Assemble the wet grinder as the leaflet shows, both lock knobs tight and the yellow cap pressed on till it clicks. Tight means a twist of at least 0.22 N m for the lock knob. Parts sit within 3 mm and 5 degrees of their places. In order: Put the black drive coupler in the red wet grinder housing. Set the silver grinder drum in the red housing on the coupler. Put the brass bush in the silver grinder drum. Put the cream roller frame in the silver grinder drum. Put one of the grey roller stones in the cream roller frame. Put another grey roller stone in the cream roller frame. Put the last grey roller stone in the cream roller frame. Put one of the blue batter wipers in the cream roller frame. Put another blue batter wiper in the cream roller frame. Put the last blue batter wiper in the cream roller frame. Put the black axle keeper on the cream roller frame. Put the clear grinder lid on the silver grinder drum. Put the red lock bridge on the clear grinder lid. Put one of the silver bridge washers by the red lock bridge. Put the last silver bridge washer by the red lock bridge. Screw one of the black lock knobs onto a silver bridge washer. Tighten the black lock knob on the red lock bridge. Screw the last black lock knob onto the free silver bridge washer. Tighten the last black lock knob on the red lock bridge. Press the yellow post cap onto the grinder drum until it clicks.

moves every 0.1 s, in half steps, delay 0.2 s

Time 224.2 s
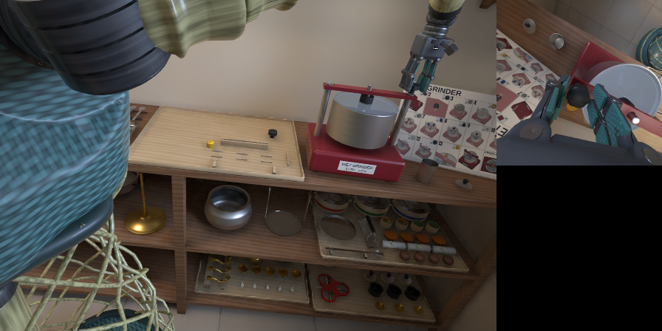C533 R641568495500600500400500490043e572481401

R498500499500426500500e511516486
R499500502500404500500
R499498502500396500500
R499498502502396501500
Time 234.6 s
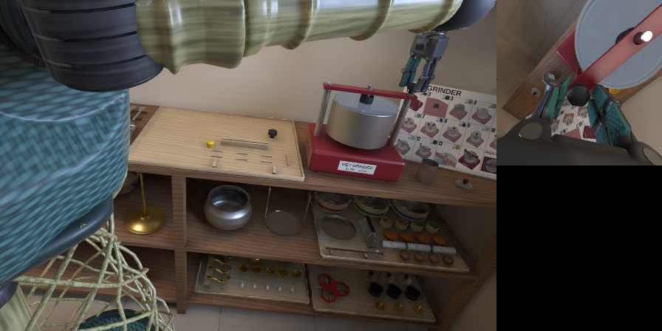C533 R641568495500600500453500588043e582503391

hold
R498498499500500500460
R498498499500500500460
R498498499500500500463
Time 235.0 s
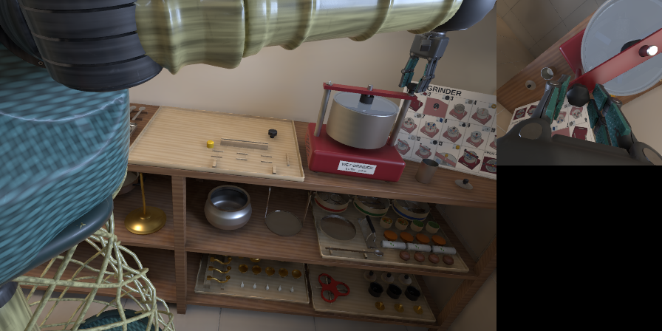C533 R641568495500600500442500581043e582503391

hold
R497498501500502500500
R497498501500520500500
R497498501500542500500
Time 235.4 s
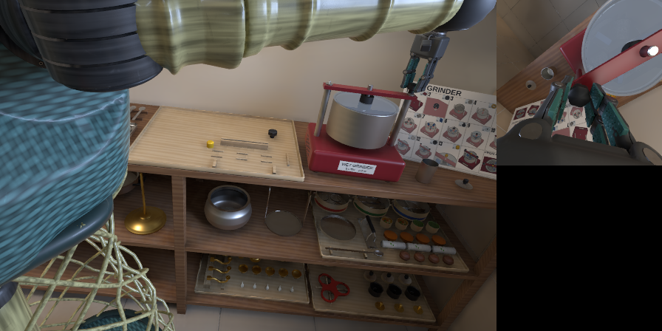C533 R641568495500600500442500581033e582503390

R497498501500568500500e496482505
R497498501500588500500e491464509
R497498501500598500500
R497498501500600500500
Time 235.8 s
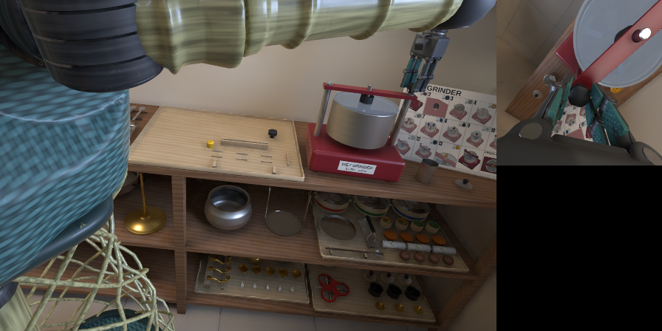C533 R641568495500600500469500595033e581502391

R497498501500600500500
R497498501500602500500
R497498501500604500500
R498498499500606500500
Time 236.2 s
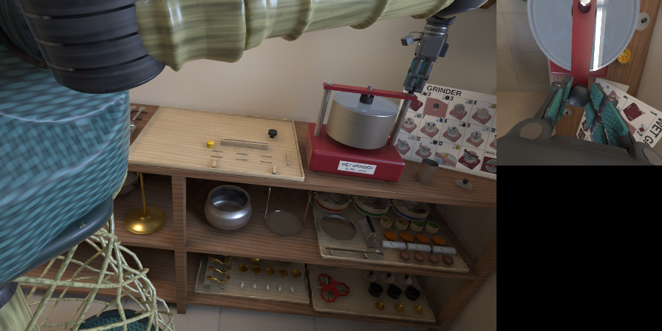C533 R641568495500600501542499591033e580497392

R498498499500606500500
R496498498499606502500
R496498498499604502500
R496498498500604500500
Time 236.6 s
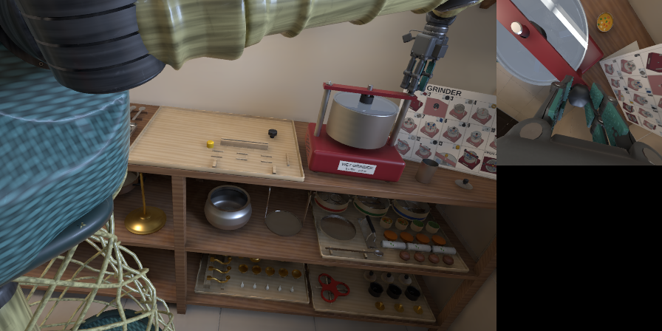C533 R641568495500600501594500534033e579495393

R496498498499604502500e494486508
R496498498499606502500
R496498498497606501500
R496498498499604502500
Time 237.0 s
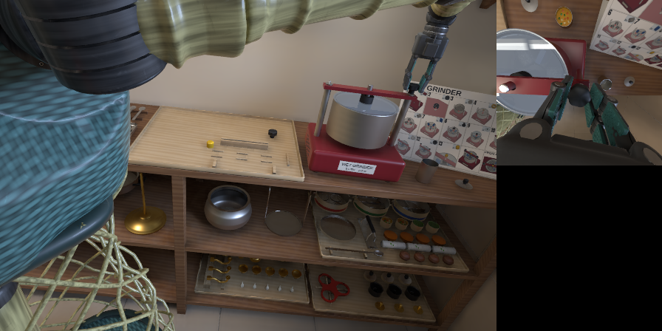C533 R642568495500600501590500457033e579493394

R494498499500604500500
R494498499498606499500
R494498499499606502500
R494498499499604502500
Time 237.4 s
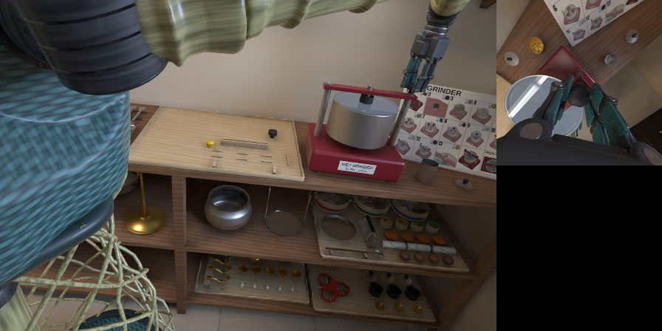C533 R642568495500600501532501405033e577490395

R494498499499604502500
R496498500499604502500
R496498500499604502500e489482514
R496498500497598501500
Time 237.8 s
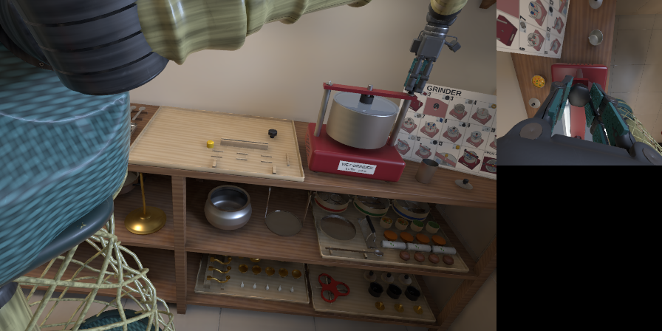C533 R642568495500600501455501411033e576488396

R496498500497586501500
R496498500497570501500
R496498500499554502500
R496498500499534502500
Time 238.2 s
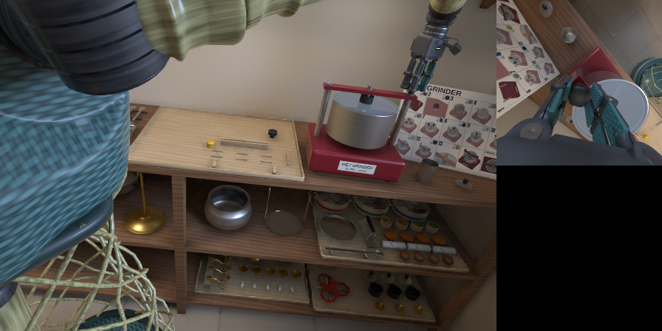C533 R642568495500600501407501463033e574484398

R496498500499514502500
hold
hold
R496498500499500502510
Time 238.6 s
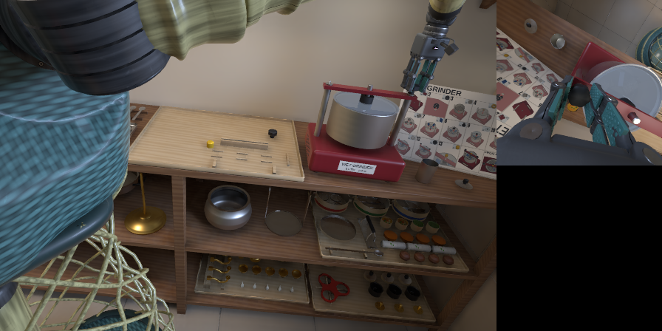C533 R641568495500600501400500490033e573483399

hold
hold
hold
R501500498500496500500
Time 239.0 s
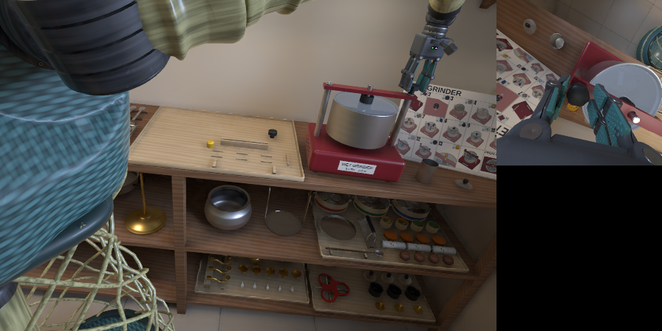C533 R641568495500600500400500491043e573483399

R501500498500476500500
R498498499500452500500
R497498501500426500500
R498500504500404500500
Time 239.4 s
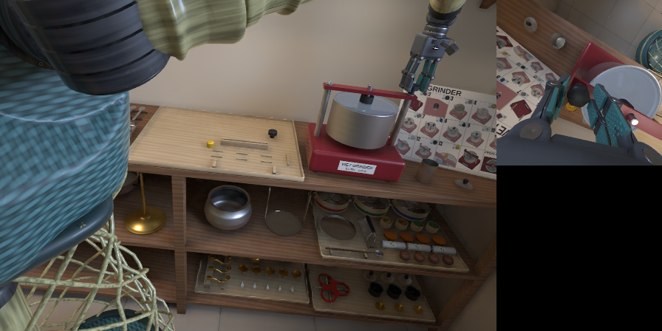C533 R641568495500600500401500483043e574484399

R498500504500396500500
R497500501500396500500
R498498499502396501500
R498498499502396501500
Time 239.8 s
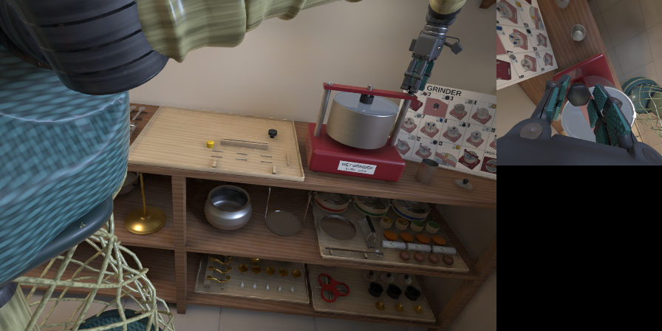C533 R641568495500600500433500426043e575487398

R497498501500394500500
R497500501500394500500
R499500502502396501500
R500498500502396501500
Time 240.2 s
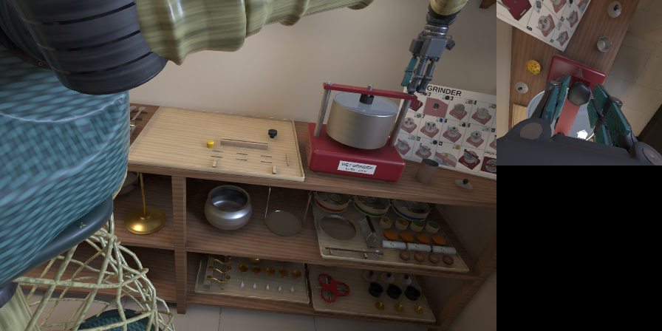C533 R641568495500600500506500400043e577490396

R500498500500396500500
R497500501500394500500
R497500501500396500500
R498498499501396498500
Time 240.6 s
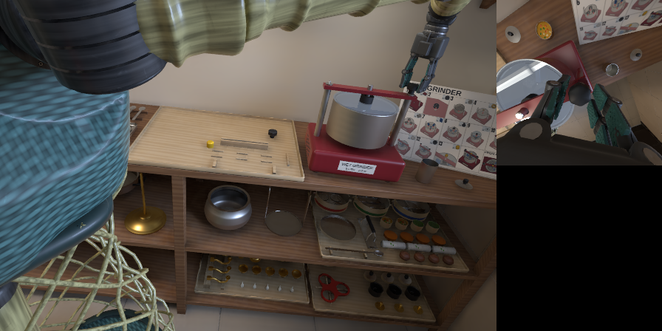C533 R641568495500600500575500434043e578493394

R497498501502394501500
R500498500500394500500
R499500502500396500500
R497500501500398500500
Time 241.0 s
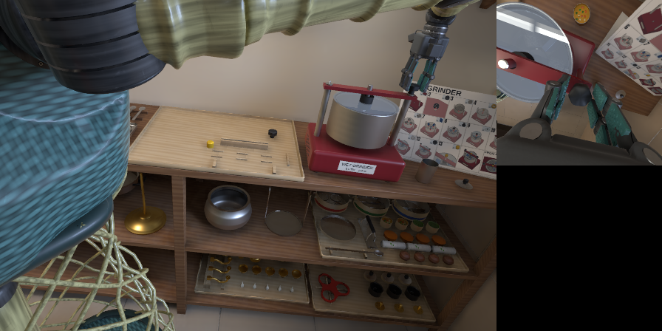C533 R641568495500600500600500507043e579495393

R498498499500400500500
R500498500500400500500
R500500500500400500500
R497500501500400500500
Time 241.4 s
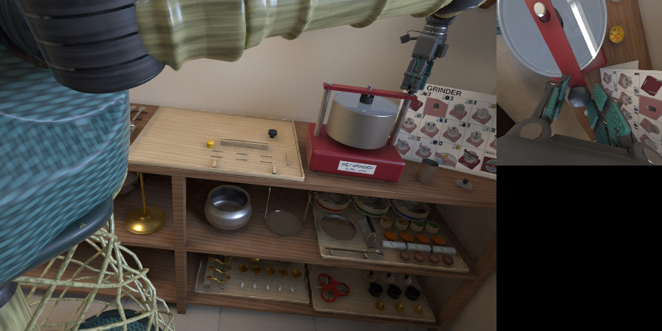C533 R641568495500600500566500575043e580497392

R497498501500400500500
R497498501500408500500
R497498501500418500500e504514497
R497498501500432500500
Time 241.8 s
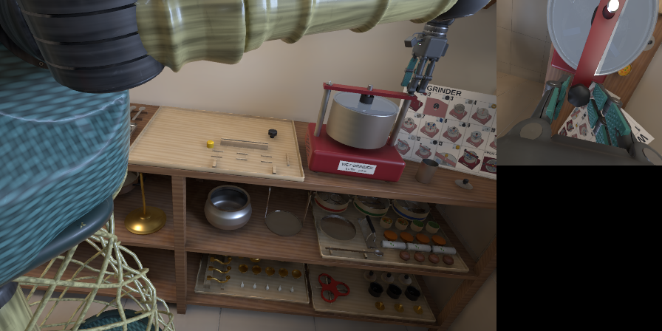C533 R641568495500600500496500600043e581499392

R500500500500448500500
R500498500500468500500
hold
R497498501500498500500
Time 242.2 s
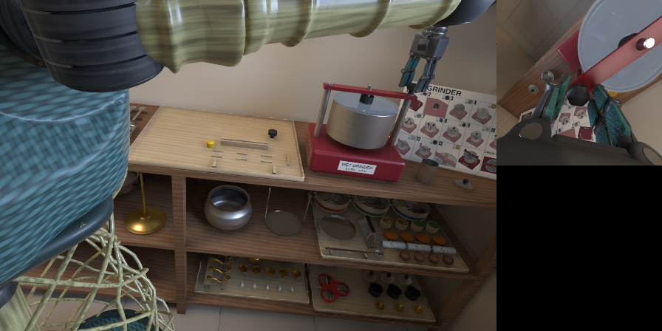C533 R641568495500600500447500585043e581502391

R497500501500500500460
R498500499500500500460
R498498499500500500462
R497498501
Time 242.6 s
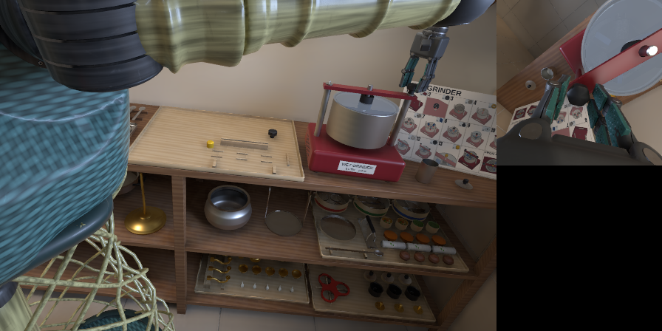C533 R641568495500600500442500581038e581502391

hold
R497498501500514500500
R497498501500538500500
R497498501500564500500e496488503
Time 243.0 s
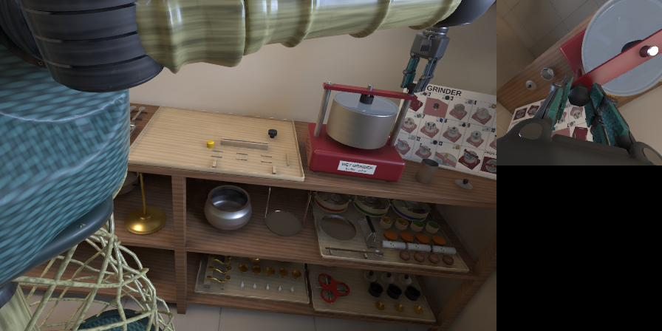C533 R641568495500600500443500582033e581502391

R497498501500584500500
R497498501500596500500
R497498501500600500500
R497498501500600500500
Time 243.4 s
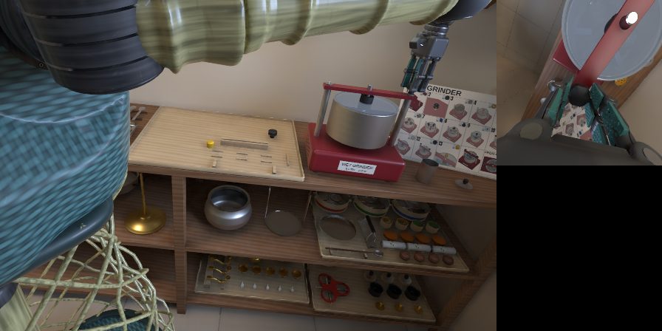C533 R641568495500600500491500600033e581500392

R497498501500600500500
R497498501500600500500
R497498501500602500500
R498498499500604500500
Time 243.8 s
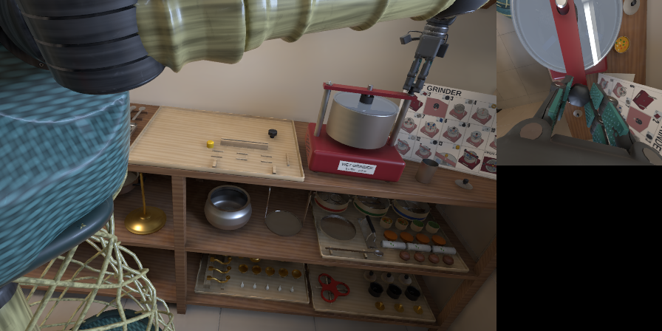C533 R641568495500600501562500578033e580498392

R496498498498606499500
R496498498498606499500
R496498498499606502500
R496498498500606500500
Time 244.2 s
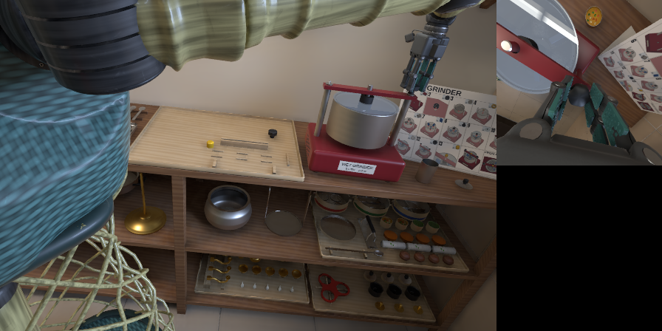C533 R641568495500600501599500511033e580496392

R496498498500604500500e496484507
R496498500499604502500
R496498500499606502500
R496498498499606502500
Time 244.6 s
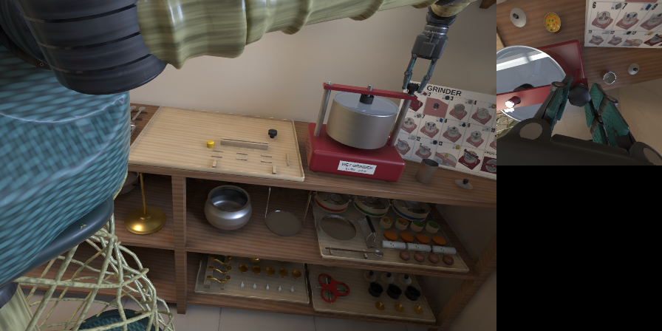C533 R642568495500600501578500437033e579494393

R494498499499604502500
R494498499500604500500
R494498499500604500500
R494498499499606502500
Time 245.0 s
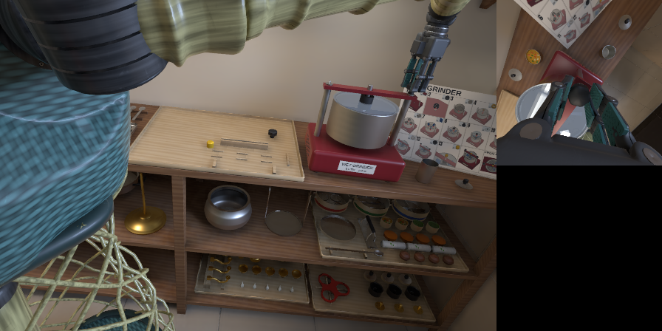C533 R642568495500600500509500400033e578491395

R496498500499606502500
R496498500500604500500
R496498500500600500500
R496498500499590502500e490484511
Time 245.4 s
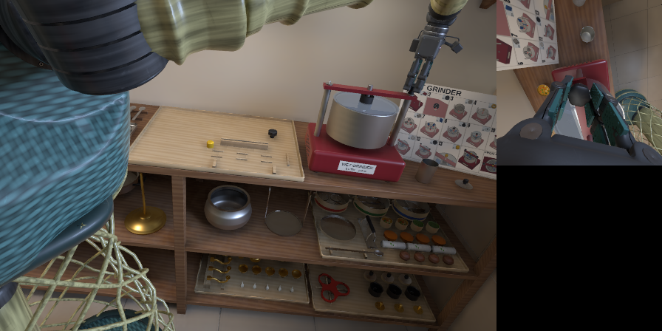C533 R642568495500600501435501424033e577489396

R496498500499576502500
R496498500500558500500
R496498500499540502500
R496498500499520502500
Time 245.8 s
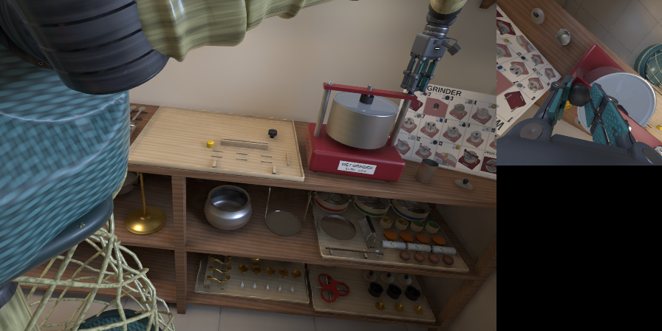C533 R642568495500600501403500477033e575485397

hold
hold
R496498500499500502510
hold
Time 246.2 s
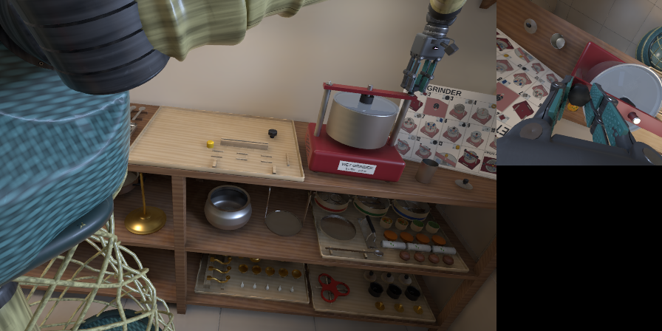C533 R641568495500600501400500490033e575485398

R497498501
hold
R501500498500492500500
R499500497500472500500
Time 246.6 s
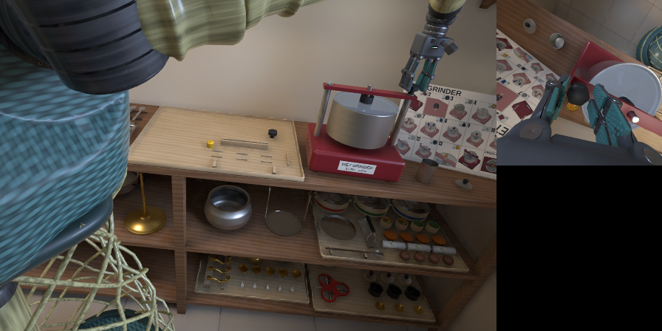C533 R641567495500600501400500490043e574485398

R498500499500448500500
R497500501500422500500
R498498504500402500500
R499498502501396498500
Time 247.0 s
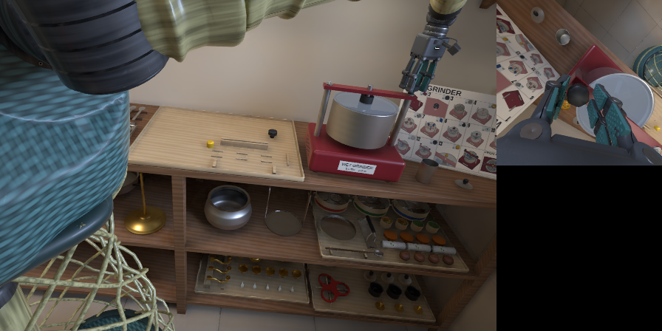C533 R641568495500600500407500463043e575486397

R498498499500394500500
R498498499500394500500
R499500502502396501500
R499500502502396501500
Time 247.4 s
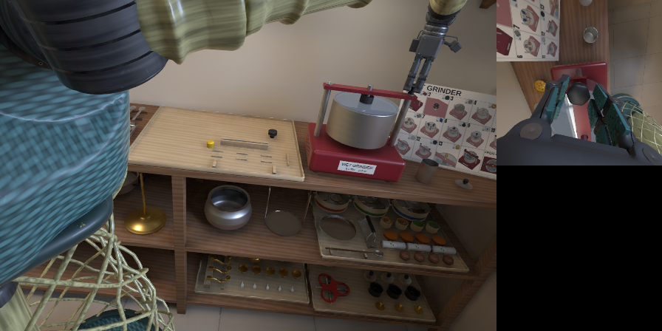C533 R641568495500600500461500408043e577489396

R498498499500394500500
R498498499500396500500
R497498501500396500500
R499500502500396500500
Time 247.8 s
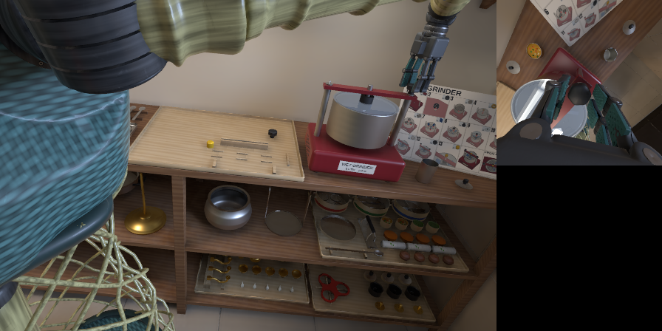C533 R641568495500600500538500408043e578492394

R499498502500394500500
R497500501502396501500
R498500499502396501500
R498498499500396500500
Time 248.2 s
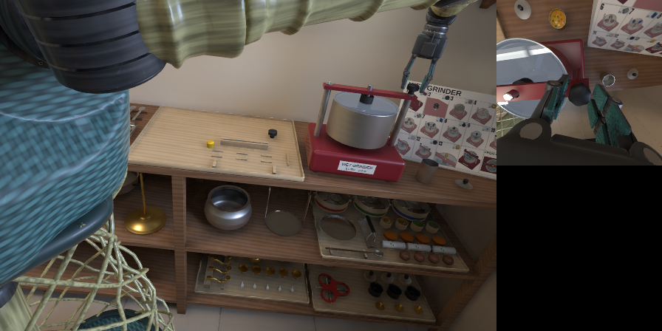C533 R641567495500600500593500463043e579494394

R500498500500398500500
R497498501500400500500
R497500501500400500500
R498500499500400500500
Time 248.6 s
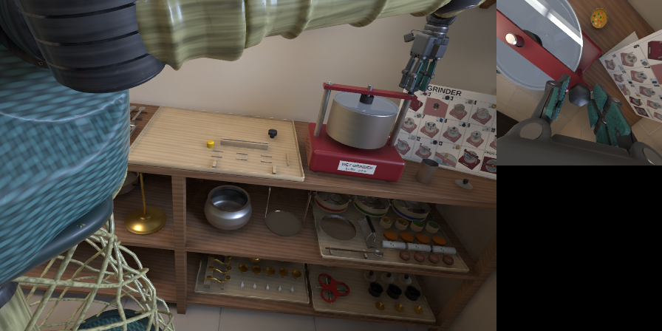C533 R641568495500600500592500538043e580497393

R500500500500400500500
R499498502500400500500
R497498501500400500500
R497498501502400501500
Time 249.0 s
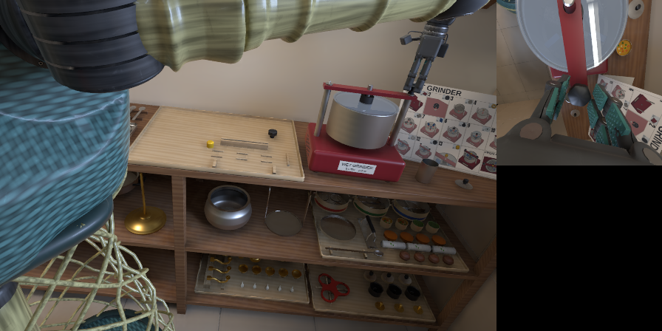C533 R641568495500600500540500591043e580499392

R498498499500408500500e504518495
R500500500500420500500
R499500502500434500500
R499498502500450500500
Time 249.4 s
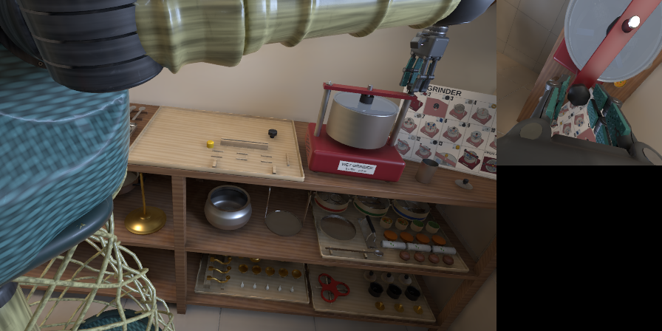C533 R641568495500600500471500596043e581501391

R497498501500470500500
hold
R498498499501498498500
R498500499501500498460
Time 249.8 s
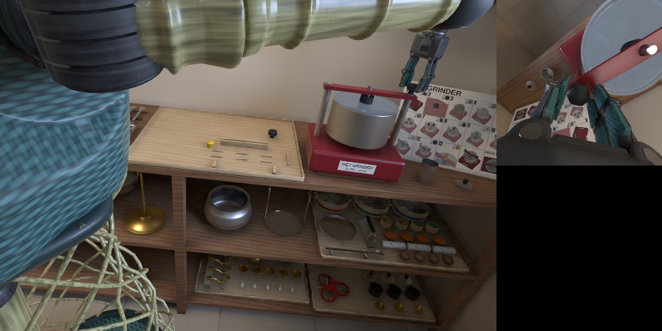C533 R641568495499600500442500581043e581503391

R498498499500500500460
R499498502500500500460
hold
R499498502500502500500
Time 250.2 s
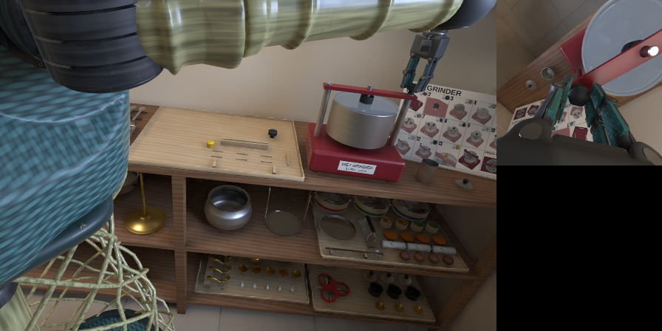C533 R641568495500600500442500581033e581503391

R499498502500518500500
R497498501500540500500
R497498501500564500500e496484503
R497498501500586500500
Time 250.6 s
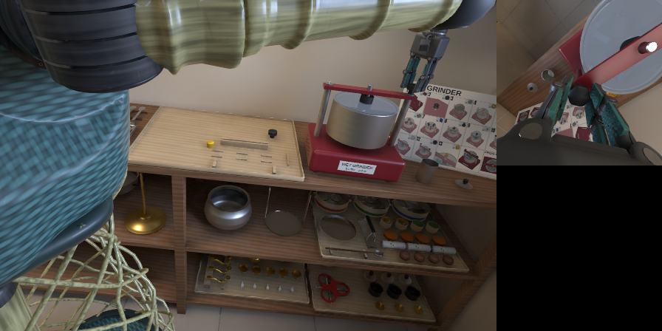C533 R641568495500600500450500586033e581503391

R497498501500598500500
R497498501500600500500
R497498501500600500500
R497498501500600500500
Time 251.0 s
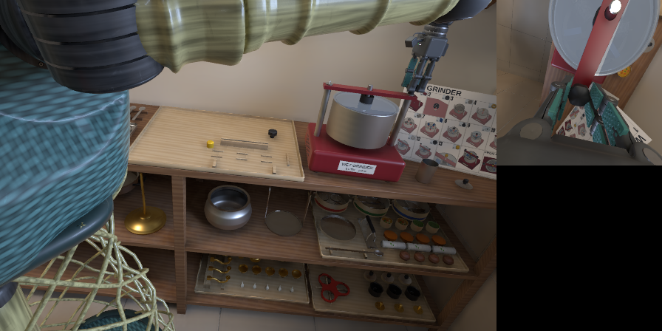C533 R641568495500600500513500599033e581500391

R497498501500600500500
R499498497500600500500
R498498499500600500500
R498498499500602500500
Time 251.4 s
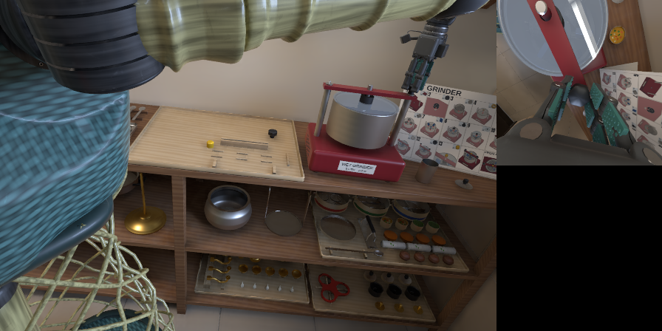C533 R641568495500600501577500564033e580498392

R497498496500604500500
R497498496500606500500
R497498496499606502500
R497498496499606502500
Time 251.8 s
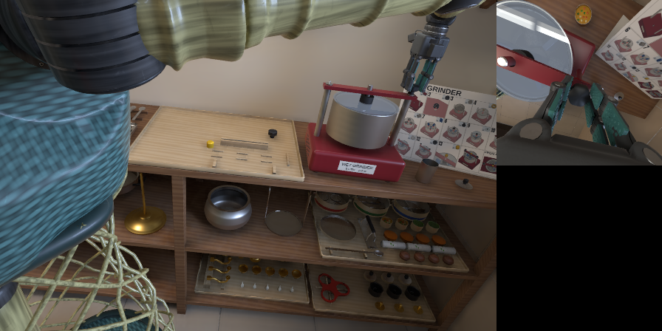C533 R641568495500600501600500491033e580496392

R496498498499604502500
R495498497499604502500
R495498497499606502500
R494498499499606502500
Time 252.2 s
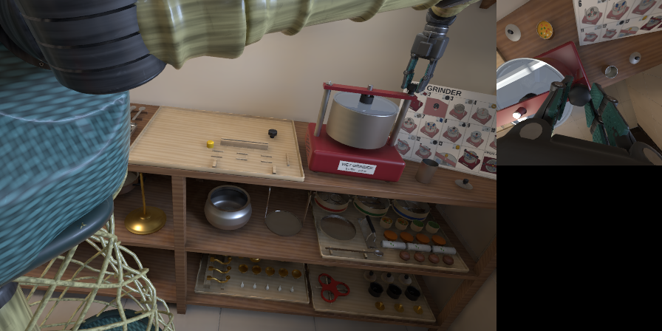C533 R642568495501600501563500423033e579494393

R494498499499604502500
R494498499499604502500
R494498499499606502500e491482509
R494498499499604502500
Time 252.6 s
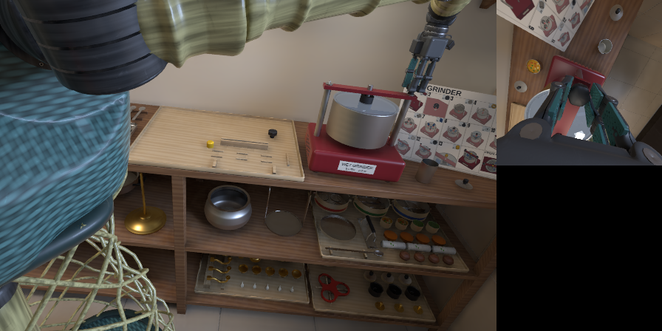C533 R642568495500600500489501401033e578492394

R494498499500604500500
R496498500500602500500
R496498500499590502500
R495498502499574502500
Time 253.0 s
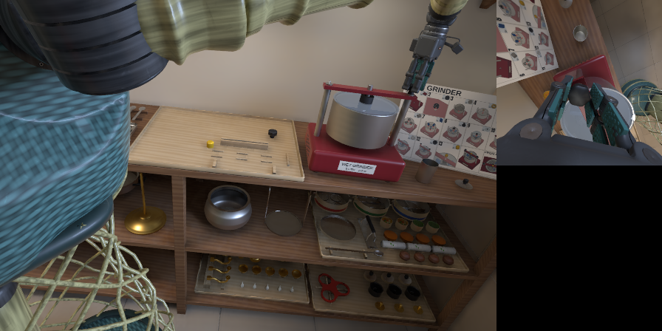C533 R642568495500600501422501438033e577489395

R495498502499558502500
R496498500500542500500
R496498500500522500500
hold
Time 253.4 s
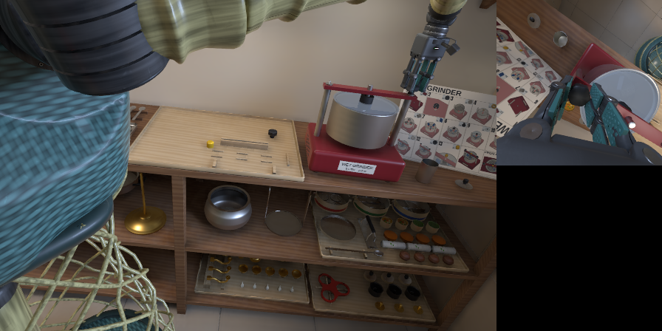C533 R641568495500600501401500484033e576487397

hold
R496498500499502502512
hold
R497498501500502500500
